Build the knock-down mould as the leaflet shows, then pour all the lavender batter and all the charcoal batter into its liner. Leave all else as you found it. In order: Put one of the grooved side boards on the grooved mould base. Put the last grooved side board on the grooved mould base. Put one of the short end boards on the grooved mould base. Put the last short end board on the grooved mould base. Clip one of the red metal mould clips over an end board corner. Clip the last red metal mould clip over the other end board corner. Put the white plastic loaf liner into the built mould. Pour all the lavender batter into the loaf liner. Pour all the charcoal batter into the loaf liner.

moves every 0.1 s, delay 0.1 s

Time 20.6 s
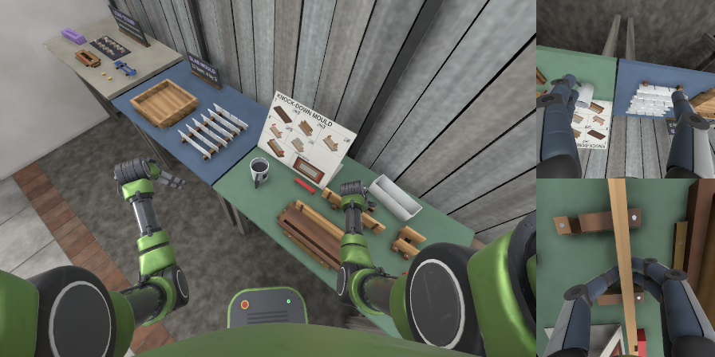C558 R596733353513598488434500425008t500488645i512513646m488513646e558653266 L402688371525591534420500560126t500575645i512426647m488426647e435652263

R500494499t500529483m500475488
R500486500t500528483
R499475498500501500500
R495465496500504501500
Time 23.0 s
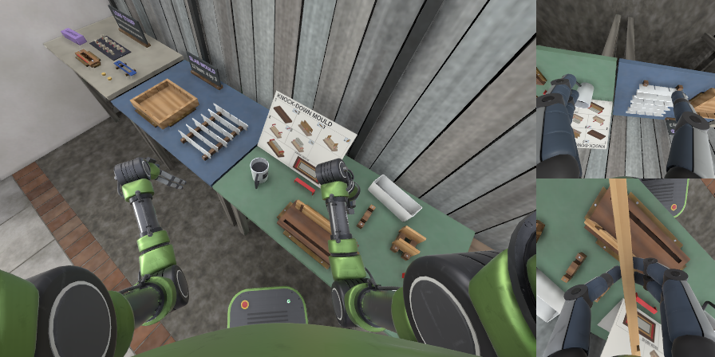C558 R566695334501599483400500493007t500489644i512513646m488513646e554654257 L402688371525591534420500560126t500575645i512426647m488426647e436652263

B501495484
B501492471
B502489460
Rt500527484i500475487m500474487 B502486450
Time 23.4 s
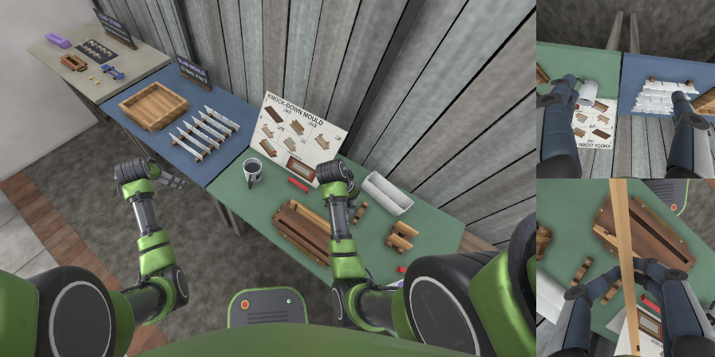C558 R567695334501599483400500493007t500489644i512513646m488513646e554654258 L402688371526590534420500560126t500575645i512426647m488426647e436652262

B502483441
B502481433
B502479427
B502478423
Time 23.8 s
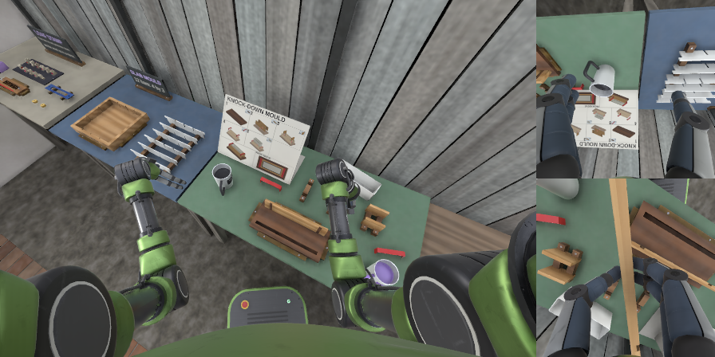C558 R567695334501598483400500493007t500489644i512513646m488513646e552654258 L402688371525591534420500560126t500575645i512426647m488426647e434652261

B502477420
B502477419
B502478420
B502479423
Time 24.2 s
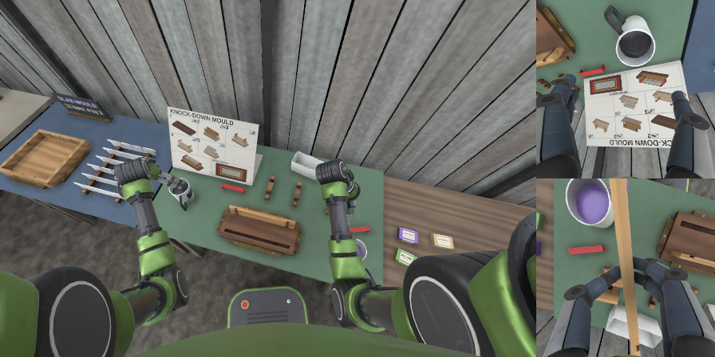C558 R566695334501598483400500493007t500489644i512513646m488513646e552654258 L402688371525591534420500560126t500575645i512426647m488426647e433652261

B502480427
B502481434
B502483442
B502486451
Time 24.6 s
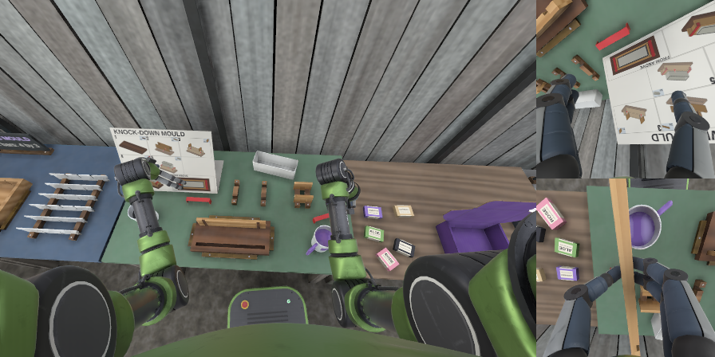C558 R566695334501599483400499493007t500489644i512513646m488513646e552654258 L401688371525591534420500560126t500575645i512426647m488426647e434652261

B501489461
B501493472
B501496485
R498498498500500499500
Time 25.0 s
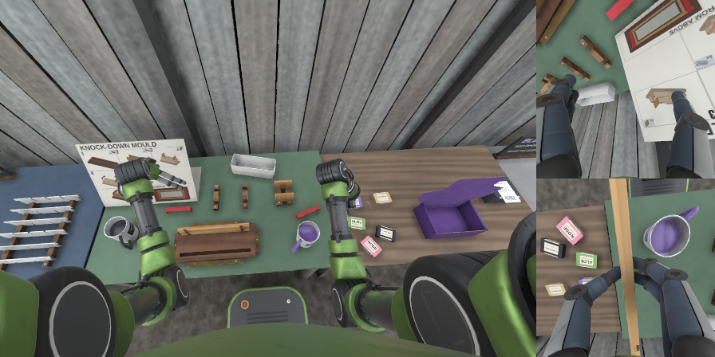C558 R566695334501599483400499493007t500489644i512513646m488513646e553654257 L401688371525591534420500560126t500575645i512426647m488426647e435652263

hold
hold
hold
hold
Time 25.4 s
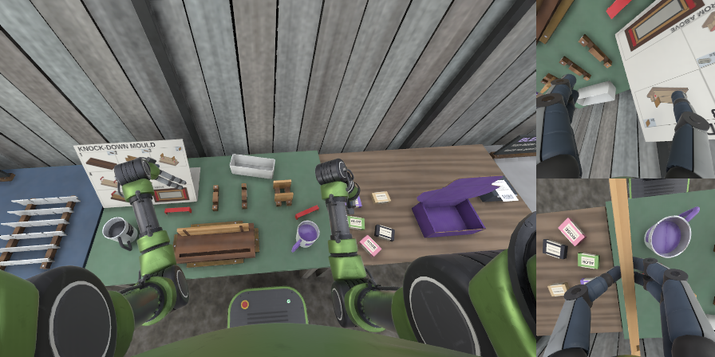C558 R567695334501598483400500493007t500489644i512513646m488513646e554654257 L402688371525591534420500560126t500575645i512426647m488426647e436652263

hold
R494500502501501502500
R485500507503503505500
R471502514505506510500
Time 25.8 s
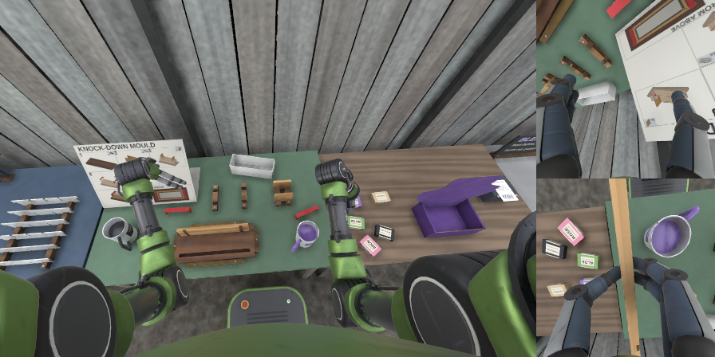C558 R565695334500599483400499494007t500489644i512513646m488513646e553654257 L401688371525591534420500560126t500575645i512426647m488426647e435652263

R459503519507509514500t500527485m500474486
R448506523508512517500
R442508523508514518500
R437512520508516517500
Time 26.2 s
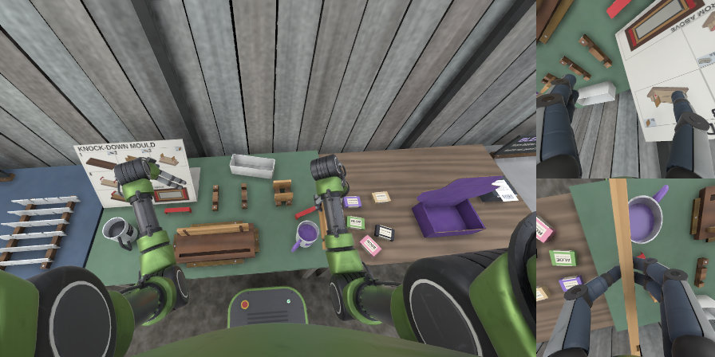C558 R552697341485598491401485503007t500489644i512513646m488513646e553654261 L402688371525591534420500560126t500575645i512426647m488426647e436652263

R434514515507518516500
R431517509505519514500
R430518505503521513500
R429517500502522511500
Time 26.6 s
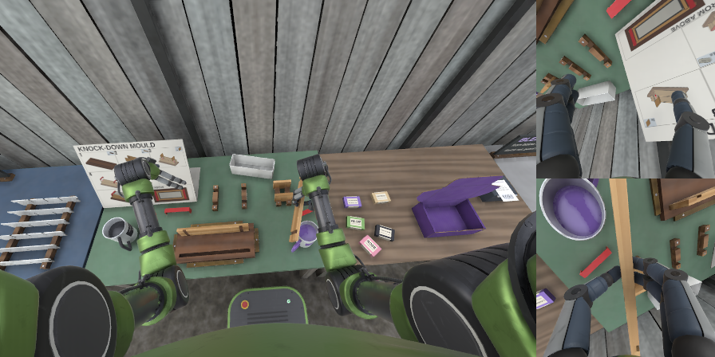C558 R531702346468595503407468520007t500488644i512513646m488513646e551653264 L402688371525591534420500560126t500575645i512426647m488426647e436652263

R428515496501523510500
R428512492499524509500
R428510489498524508500
R429507485497525507500
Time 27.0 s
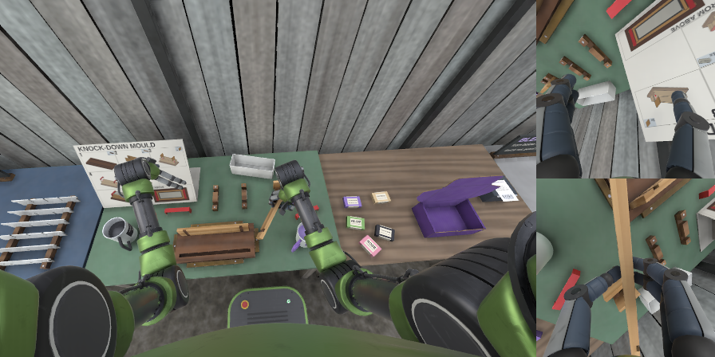C558 R507707346461591513419459542007t500488644i512513646m488513646e548653266 L402688371525591534420500560126t500575645i512426647m488426647e436652263

R430504482496525505500
R433502478495525503500
R435501475494525502500
R439500471493524500500
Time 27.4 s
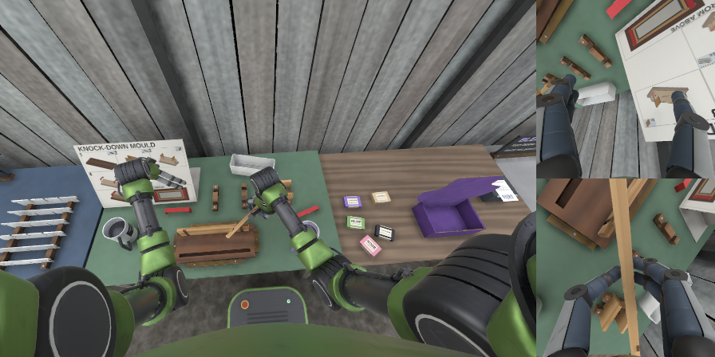C558 R485709342461590520436457564007t500488644i512513646m488513646e543652268 L402688371525591534420500560126t500575645i512426647m488426647e436652263

R442499469492524499500
R446498466491523497500
R450498464489523496500t500526486i500474486
R455500461488522496500
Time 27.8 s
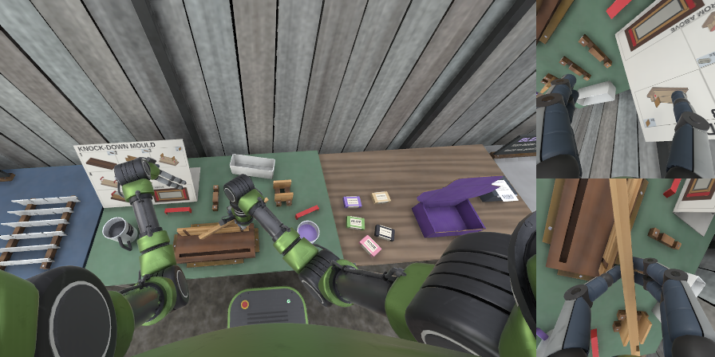C558 R464709331470593522457466584007t500488644i512513646m488513646e534650271 L402688371525591534420500560126t500575645i512426647m488426647e436652263

R459503460487522495500
R463511459486521496500
R467521458486520496500
R471531459486519497500
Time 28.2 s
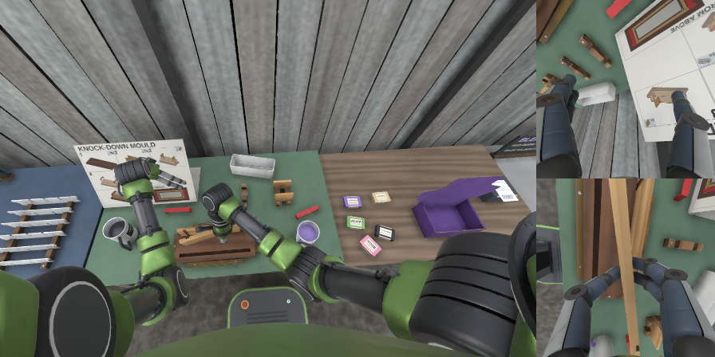C558 R453711320478596515474479594007t500488644i512513646m488513646e528648273 L402688371525591534420500560126t500575645i512426647m488426647e436652263

R475537462487517498500
R483536472490513499500
R490531482494508500500
R497520492497504501500
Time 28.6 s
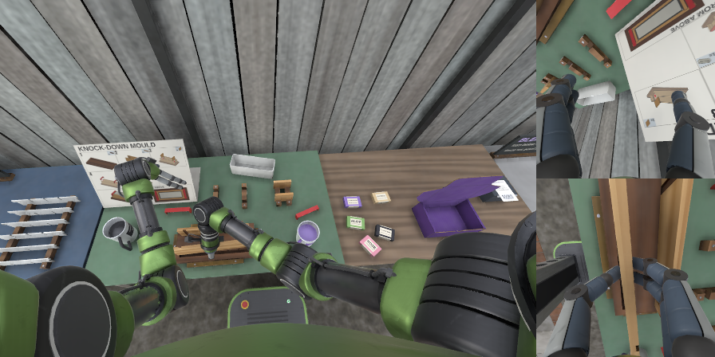C558 R445724308483598505492494599007t500488644i512513646m488513646e521645274 L402688371525591534420500560126t500575645i512426647m488426647e436652263

hold
hold
hold
hold
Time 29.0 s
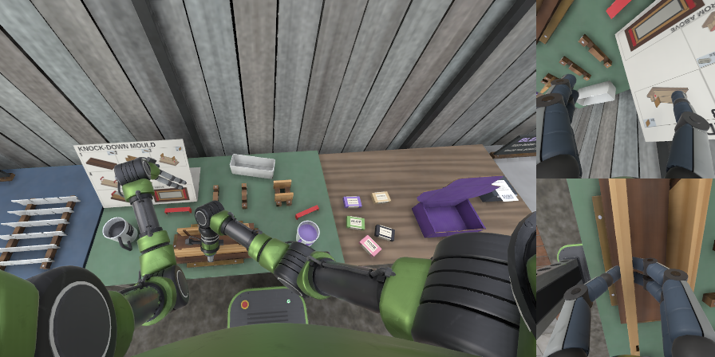C558 R444727307482598504494495600007t500488644i512513646m488513646e520645275 L402688371525591534420500560126t500575645i512426647m488426647e436652263

hold
R501500499501500499500
R501501500
R501502500502500498500
R501503500502500498500
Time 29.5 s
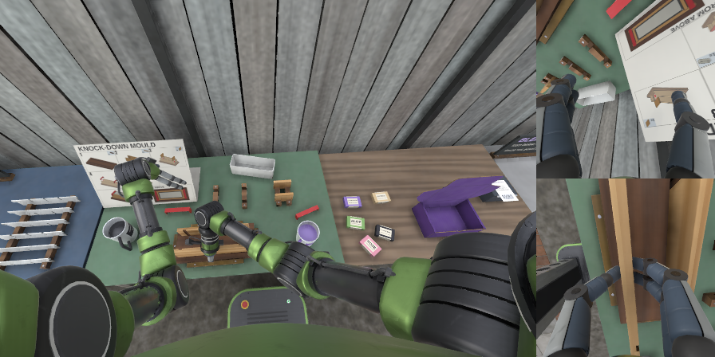C558 R444727307483598505494494600007t500488644i512513646m488513646e520644275 L402688371525591534420500560126t500575645i512426647m488426647e436652263

R501503499
R501504498
R501504499
R501504499
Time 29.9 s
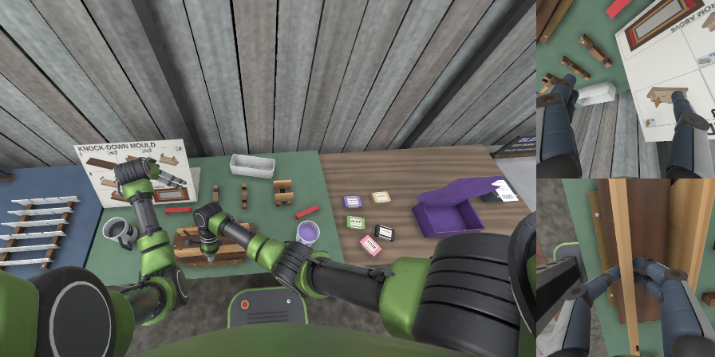C558 R444729308485599506494493600007t500488644i512513646m488513646e519644275 L402688371525591534420500560126t500575645i512426647m488426647e436652263

R500504499
R498503499
R498503499500500501500
R500504499500500502500
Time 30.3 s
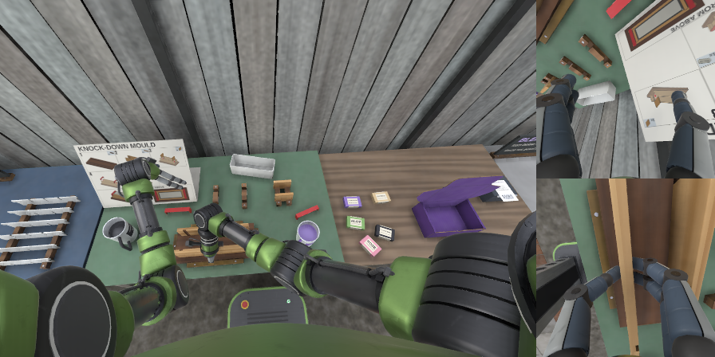C558 R444731308485599506494493600007t500488644i512513646m488513646e518643276 L402688371525591534420500560126t500575645i512426647m488426647e436652263

R501505499500500503500
R502506499
R502505499
hold
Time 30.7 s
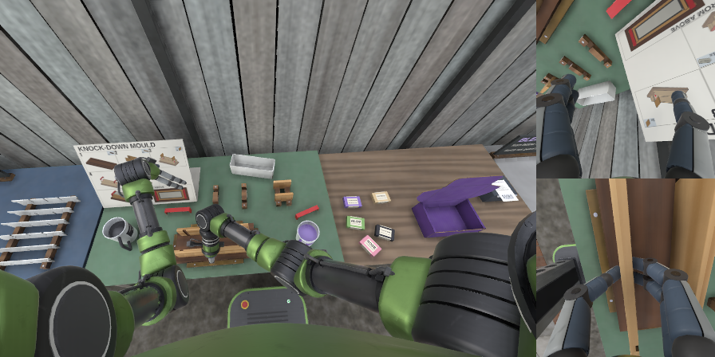C558 R444733308483598506494493600007t500488644i512513646m488513646e518643276 L402688371525591534420500560126t500575645i512426647m488426647e436652263

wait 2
Rt500520491i500480490m500480490
Rt500507497i500493497m500493497
Rt500499500i500501500m500501500
Rt500498500i500502500m500502500
Rt500497500i500503500m500503500
Rt500496500i500504500m500504500
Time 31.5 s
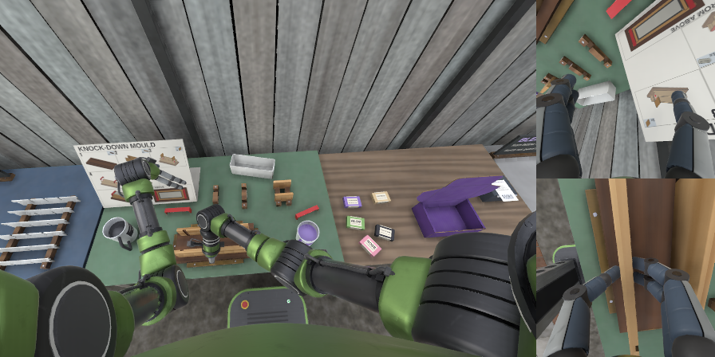C558 R444733308482598506494493600012t500486645i512515646m488515646e518643276 L402688371525591534420500560126t500575645i512426647m488426647e436652263

R501500499t500491500i500507500m500507500
hold
hold
Rt500498501
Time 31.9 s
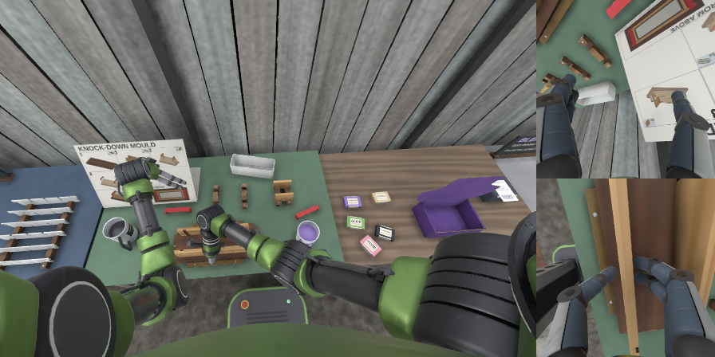C558 R444733308482598506494493600024t500479645i512520646m488520646e518643276 L402688371525591534420500560126t500575645i512426647m488426647e436652263

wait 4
R502499499
hold
hold
hold
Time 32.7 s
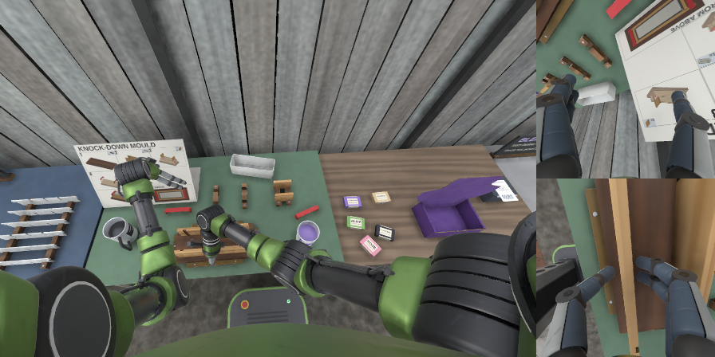C558 R444733308482598506494493600028t500477646i512522646m488522646e518643276 L402688371525591534420500560126t500575645i512426647m488426647e436652263

R501491499 L507501499500501500500t500496500i500504500m500504500
R502481499 L513503499500503500500t500488500i500512500m500512500
R504468500500501501500 L525506500500505500500t500488500i500512500m500512500
R510461501500503501500 L535508500500507500500t500489500i500511500m500511500
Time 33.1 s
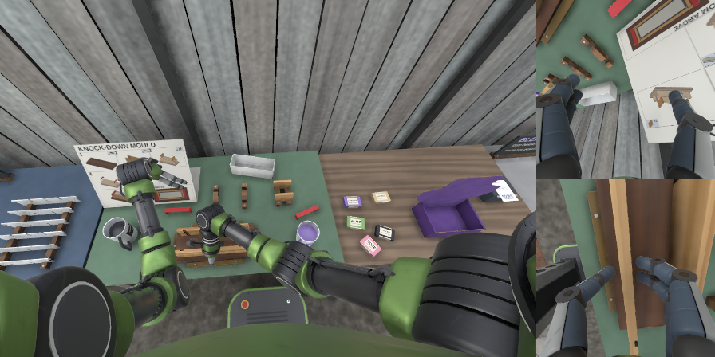C558 R444730308482598506494493600028t500477646i512522646m488522646e519644275 L404689371526591533421500561117t500568646i512434647m488434647e437652263

R527462505500508500500 L545511501500509500500t500489500i500511500m500511500
R546469509500514500500 L552513501500511500500t500489500i500511500m500511500
R562478512500519500500 L556514501500512500500t500489500i500511500m500511500
R569484513500522500500 L557514500500512500500t500489500i500511500m500511500
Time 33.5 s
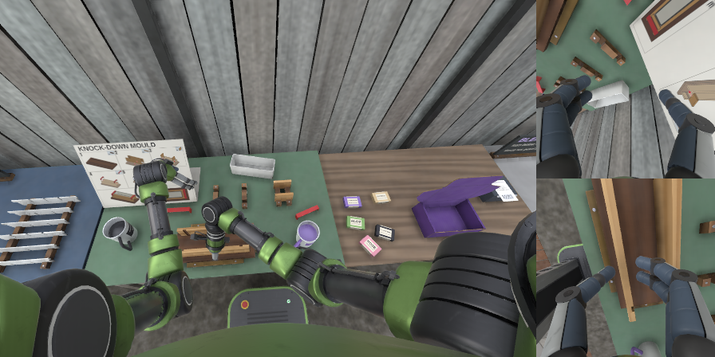C558 R453719310482598508503493600028t500477646i512522646m488522646e528648271 L418693372529591530427500569091t500555646i512447647m488447647e439653261

R573488513500523500500 L558514500500512500500t500489500i500511500m500511500
R573490513500523500500 L557515500500512500500t500489500i500511500m500511500
R573492512500523500500 L557515500500512500500t500489500i500511500m500511500
R572492512501523500500 L557515500501512499500t500488500i500512500m500512500
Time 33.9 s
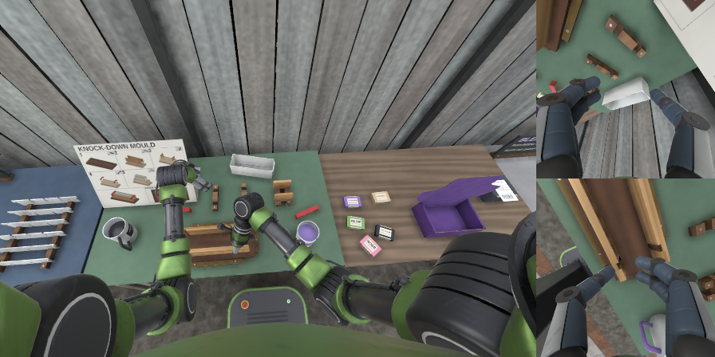C558 R475715314484598512528493596028t500477646i512522646m488522646e544653261 L436697372532591526437500578066t500542646i512459647m488459647e442653258

R572493512501523500500 L557515500500512499500t500492499i500506499m500506499
R573493512501523499500 L557515500500512499500t500497500i500503500m500503500
R573493511501523499500 L557515500500512500500t500493498i500505499m500505499
R573493511501523499500 L557514500501512500500t500483496i500513498m500513498
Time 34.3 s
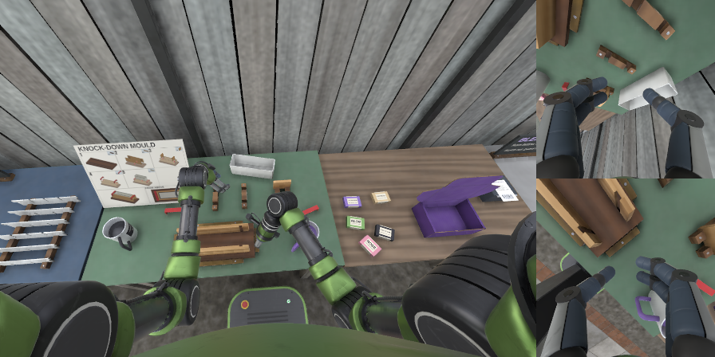C558 R501712319488598516554493584028t500477646i512522646m488522646e556654247 L456703372536591521450500586048t500533645i512467647m488467647e444653259

R572492511501524499500 L557514500501512500500t500495499i500503499m500503499
R572492511501524499500 L557515499500512499500t500504501i500498500m500498500
R572492510501524499500 L557515499500512499500i500494501m500494501
R573493510502524499500 L557515499500512499500
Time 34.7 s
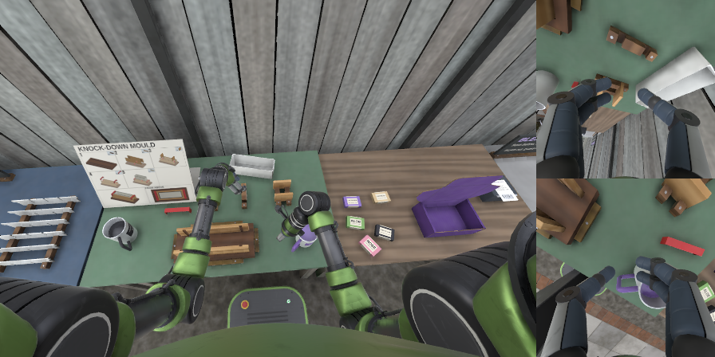C558 R522710322492598519572493569028t500477646i512522646m488522646e557654240 L472707372538591517460500592039t500528645i512471646m488471646e446653260

R573493510502524499500 L556514499500512500500
R572492510502523499500 L556514499500512500500
R570492510501523499500 L557514498500512500500
R566493509501522499500 L557513498501512499500
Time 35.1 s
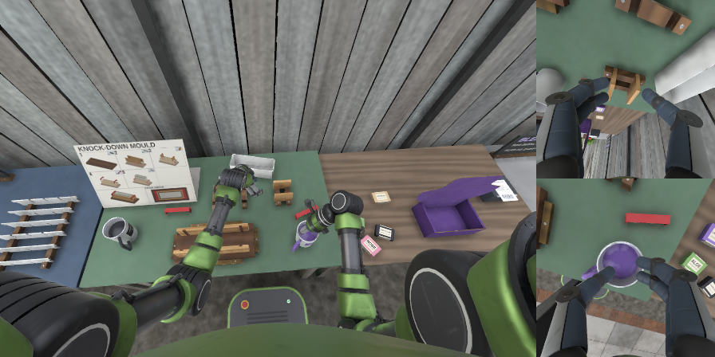C558 R545707325497598522587492548028t500477646i512522646m488522646e553653236 L490712372540591511473500596045t500532645i512469646m488469646e449652265

R555494508501518499500 L557513498501512499500
R541496505501513499500 L556513498501512499500
R525497503501508499500 L552514498500511500500
L545515498500509500500
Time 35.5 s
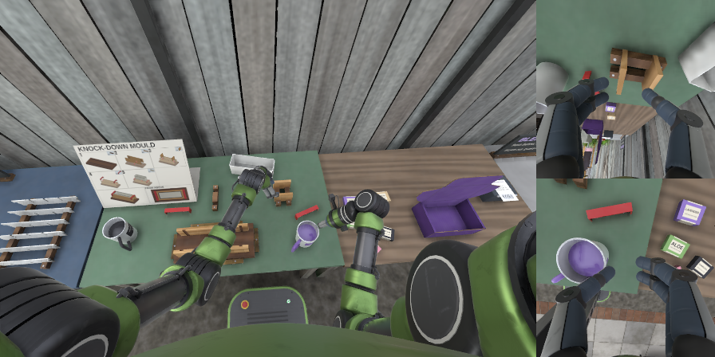C558 R562706328501597523595492531028t500477646i512522646m488522646e550654238 L509717371542591506486500599046t500532645i512469646m488469646e454650271

L531516498500507500500
L518515498
L508511498
L502506498
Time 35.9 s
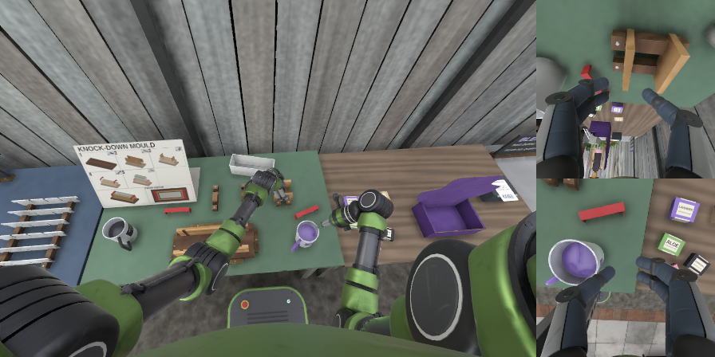C558 R564706328503597523596491528028t500477646i512522646m488522646e549654239 L519722371542591503493500600046t500532645i512469646m488469646e459647277

hold
hold
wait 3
R498499499 L499499500
L498499500
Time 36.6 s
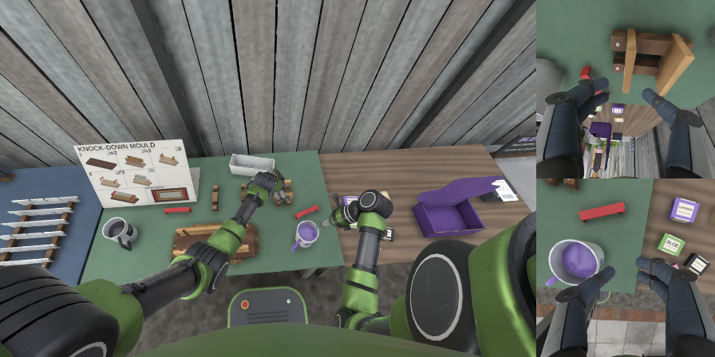C558 R564706328503597523595491528028t500477646i512522646m488522646e549654239 L519723371542591503493500600046t500532645i512469646m488469646e460647277

hold
hold
R499500499
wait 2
L499506499t500495500i500504500m500504500
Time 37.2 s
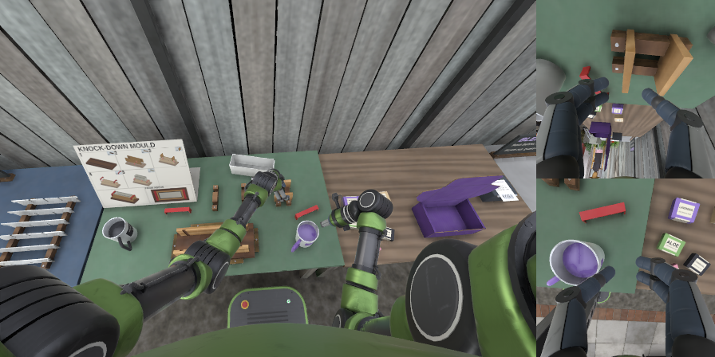C558 R563706328503597523595491528028t500477646i512522646m488522646e550654239 L519723371542591503493500600046t500532645i512469646m488469646e460647277

L498514500
L498523500i500504500m500504500
L498528500t500496500i500504500m500504500
L499527499t500496500i500504500m500504500
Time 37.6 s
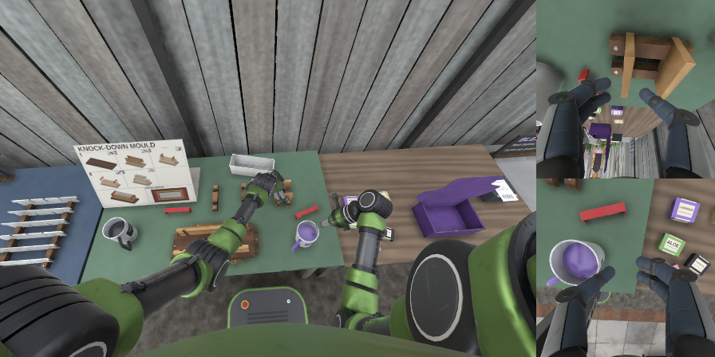C558 R563706328503597523595491528028t500477646i512522646m488522646e550654239 L519727371542591503493500600038t500527645i512472646m488472646e461646279

L499522499t500496500i500504500m500504500
L499514499t500496500i500504500m500504500
Lt500496500i500504500m500504500
Lt500496500i500504500m500504500
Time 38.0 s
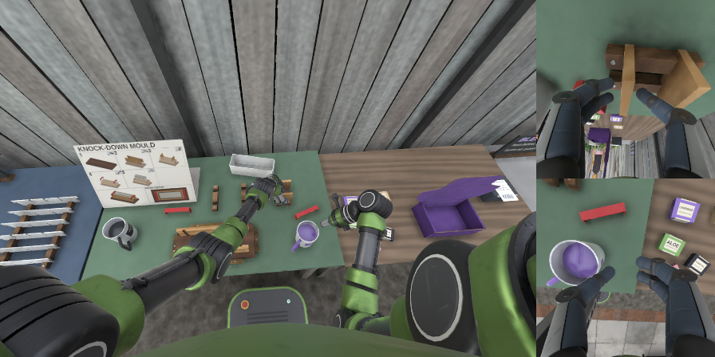C558 R563706328503597523595491528028t500477646i512522646m488522646e549654239 L519735371542591503493500600029t500523645i512477646m488477646e462644283

Lt500496500i500504500m500504500
Lt500496500i500504500m500504500
Lt500496500i500504500m500504500
Lt500496500i500504500m500504500
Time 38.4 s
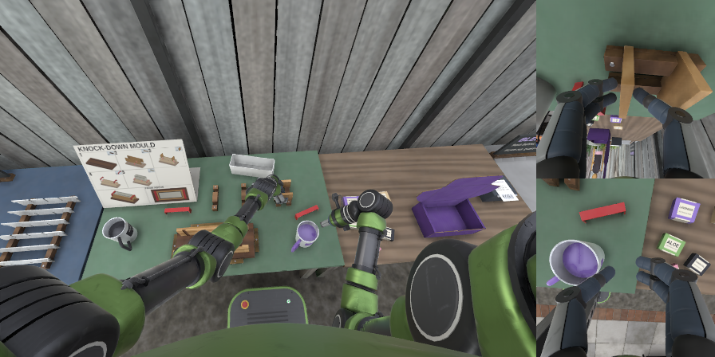C558 R563706328503597523595491528028t500477646i512522646m488522646e550654239 L519735371542591503493500600019t500518645i512482646m488482646e463644283

Lt500496500i500504500m500504500
Lt500496500i500504500m500504500
Lt500496500i500504500m500504500
Lt500496500i500504500m500504500
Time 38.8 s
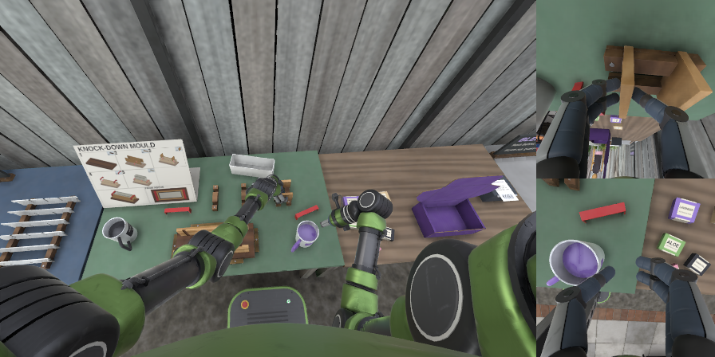C558 R563706328503597523595491528028t500477646i512522646m488522646e550654239 L518735371542591503493500600011t500514645i512485646m488485646e463644283

Lt500499500i500501500m500501500
Lt500488494i500509496m500509496
Lt500477487i500518492m500518492
L499494498t500470480i500524487m500524487
L499485499t500472482
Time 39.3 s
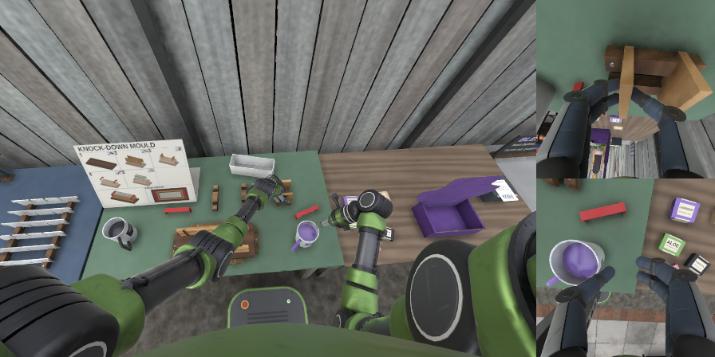C558 R563706328503597523595491528028t500477646i512522646m488522646e550654239 L518735371542591503493500600007t500511644i512487646m488487646e463644283

L497475497500497500500t500472483i500524488m500525488
L493467493499494499500
L486467487499488499500
L479473479498482499500
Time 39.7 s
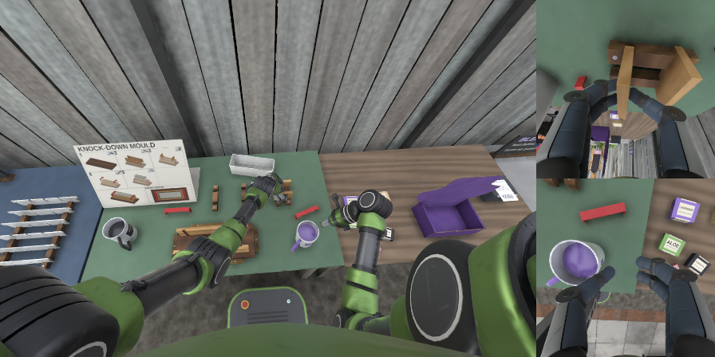C558 R563706328503597523595491528028t500477646i512522646m488522646e549654239 L518729370542591504491500600005t500510644i512487646m488487646e461646279

L474480474497477499500
L473485471497475499500
L473486471497474499500
L473487470498474499500
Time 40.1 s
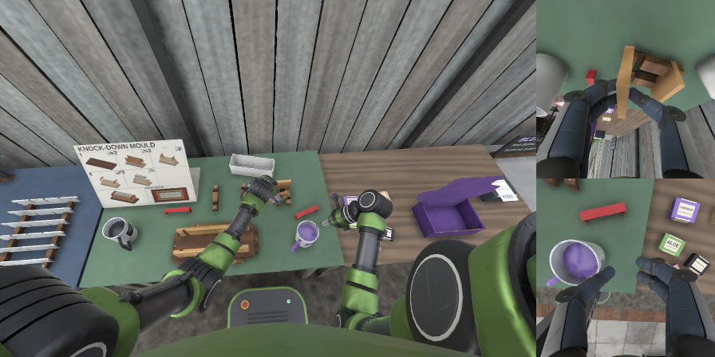C558 R564706328503597523595491528028t500477646i512522646m488522646e550654239 L511722364542590510469503595005t500510643i512487646m488487646e455651266

L474487470498474499500
L475488469498474499500
L476488469499474500500
L476488468499474500500t500474484m500525487
